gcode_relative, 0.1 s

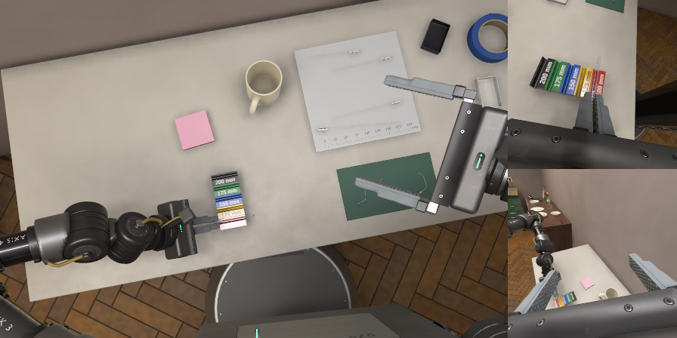R 385 -93 1363, 42 84 -34, 89 -33 31, 110. L 308 157 892, 6 -66 -74, -100 -9 0, 5. Camera 295 61 1886, 12 -1 -99, -10 -99 -1

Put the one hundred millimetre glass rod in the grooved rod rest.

T2 G91 G1 X0.0 Y0.0 Z0.0 A0.0 B0.0 C0.0 S0.1
